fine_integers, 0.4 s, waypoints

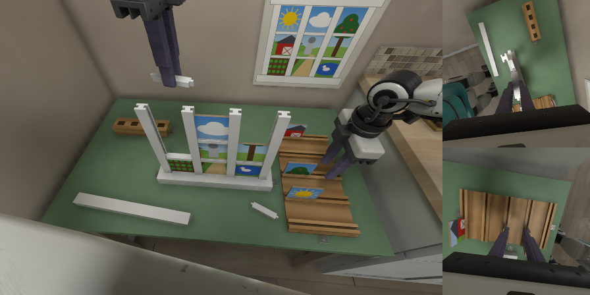R 485 -220 869, -1 0 -100, -99 -15 1, 40. L 447 186 1125, -1 1 -100, 100 -3 -1, 17. Base. Head 13 53. Camera 143 17 1339, 59 14 -80, 22 -97 0
48543,-21967,86870,23740,-20479,-96,3971,44712,18574,112516,-22512,-21800,3,1671,0,0,0,2267,9260

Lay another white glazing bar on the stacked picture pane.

49365,-21849,86887,23757,-20506,4,3971,45728,3765,112045,-21166,-23227,70,0,-3,-2,-2,2245,9260
